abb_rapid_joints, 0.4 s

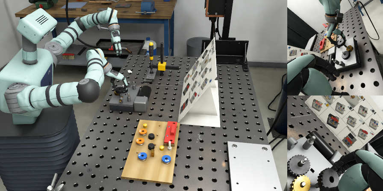R joints 110 38 -72 113 110 -127 152, 490 2 103, 0 0 -100, 98 -21 0, 33, tips 14 15 104, 18 62 105, 3 60 105. L joints 80 92 -39 110 149 -88 1, 467 248 192, 0 0 -100, -36 93 0, 35, tips 13 -16 104, 18 -63 105, 3 -63 105. Torso joints 150. Camera 640 -1134 814, -2 83 -55, 100 -1 -5
T_ROB_R: MoveAbsJ [109.8,38.2,-72.2,112.7,110.4,-126.6,151.7], vmax, fine, tool0;
T_ROB_R: g_MoveTo 33.1;
T_ROB_R: Set_thumb [14.4,15.3,104.3];
T_ROB_R: Set_index [18.3,61.6,105.2];
T_ROB_R: Set_middle [3.4,60.4,104.9];
T_ROB_L: MoveAbsJ [79.8,92.2,-38.5,110.3,149.2,-87.8,0.5], vmax, fine, tool0;
T_ROB_L: g_MoveTo 34.7;
T_ROB_L: Set_thumb [12.9,-15.8,104.4];
T_ROB_L: Set_index [17.7,-62.9,105.1];
T_ROB_L: Set_middle [3.5,-63.3,105.2];
Set_torso [150.4];

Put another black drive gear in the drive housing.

T_ROB_R: MoveAbsJ [107.9,37.5,-71.8,113.0,109.0,-127.6,152.6], vmax, fine, tool0;
T_ROB_R: g_MoveTo 18.2;
T_ROB_R: Set_thumb [14.4,34.3,99.3];
T_ROB_R: Set_index [17.7,49.1,102.2];
T_ROB_R: Set_middle [3.8,54.7,103.1];
T_ROB_L: MoveAbsJ [79.9,92.2,-38.4,110.3,149.4,-87.8,0.6], vmax, fine, tool0;
T_ROB_L: g_MoveTo 34.8;
T_ROB_L: Set_thumb [13.0,-15.4,104.4];
T_ROB_L: Set_index [17.7,-63.0,104.5];
